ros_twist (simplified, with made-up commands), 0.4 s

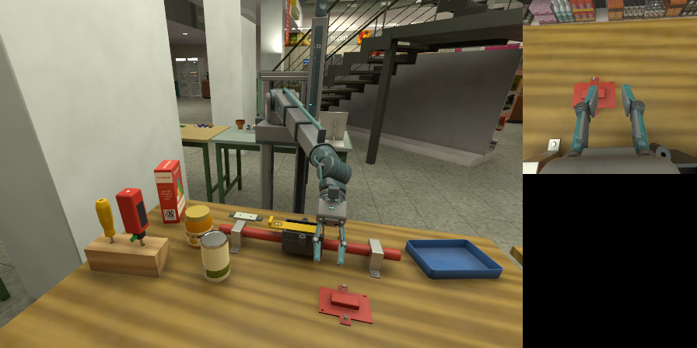R 1007 279 96, 80 0 -60, 0 -100 0, 38. Base. Camera 1471 239 485, -89 -23 -39, -24 97 0

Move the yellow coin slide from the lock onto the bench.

twist: {linear: {x: -0.171, y: -0.224, z: 0.063}, angular: {x: 0.00, y: 0.00, z: 0.00}}
gripper: {position: 0.027}
cmd_vel: {linear: {x: 0.000, y: 0.000}, angular: {z: 0.000}}
